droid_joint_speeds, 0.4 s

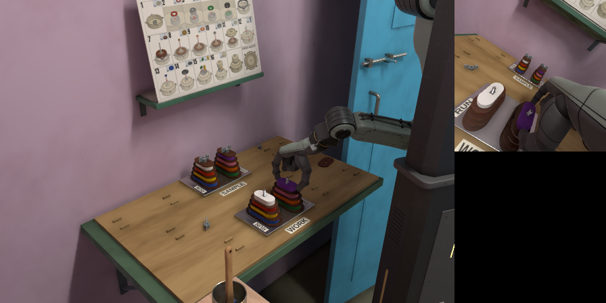R joints -85 -27 134 -30 -82 59, 194 274 99, -2 10 -100, 91 42 2, 41, tips 20 17 143, 19 102 148, 8 54 76, -14 52 67. Torso joints 778. Base. Camera -804 756 777, 85 -25 -46, -29 -96 -2

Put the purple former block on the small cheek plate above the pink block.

[0.00, 0.00, 0.00, 0.00, -0.01, 0.00, 0.61, -0.001, -0.012, 0.012, 0.001, 0.012, 0.004, 0.000, -0.001, 0.005, 0.000, -0.003, 0.004, 0.000, 0.000, 0.000, 0.000]
